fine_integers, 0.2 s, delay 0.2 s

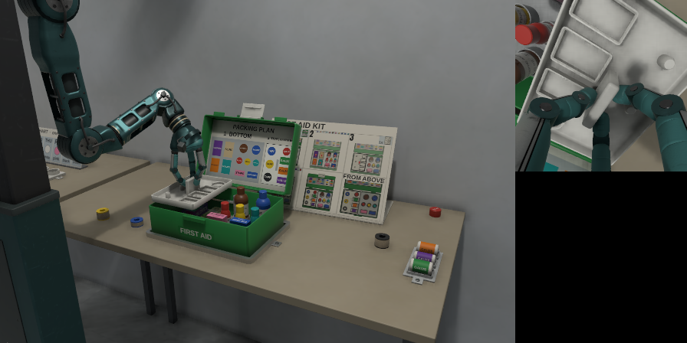R 341 -159 948, -1 -9 -100, 1 100 -9, 20, tips 0 -14 155, 18 10 153, -18 10 152. Base. Camera -632 -912 1391, 83 45 -33, 47 -88 -3
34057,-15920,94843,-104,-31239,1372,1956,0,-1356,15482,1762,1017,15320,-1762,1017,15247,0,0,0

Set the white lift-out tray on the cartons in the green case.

34038,-15838,93941,-155,-31220,1432,516,0,-207,14987,1041,563,15014,-1227,755,15009,14,0,3
